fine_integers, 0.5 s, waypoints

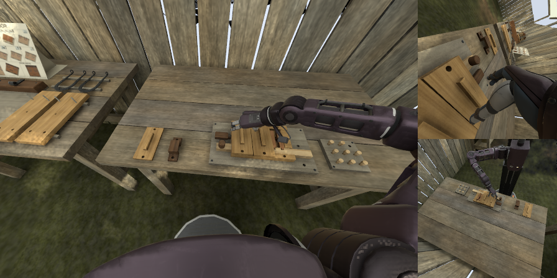R 470 -174 101, 41 -5 -91, 15 99 1, 78, tips 13 -8 104, 18 87 105, 4 78 105, -8 34 56, -18 33 50. Base. Camera 123 -8 536, 58 -4 -82, -7 -100 0
46980,-17445,10076,2053,27135,-266,7755,1258,-777,10407,1761,8663,10508,443,7814,10537,-799,3405,5556,-1772,3325,4998,0,0,0

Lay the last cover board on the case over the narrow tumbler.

47147,-15134,10026,2076,27399,-253,6394,1261,288,10439,2035,7524,10522,505,7728,10560,-801,3413,5498,-1756,3327,5004,-1,-4,0
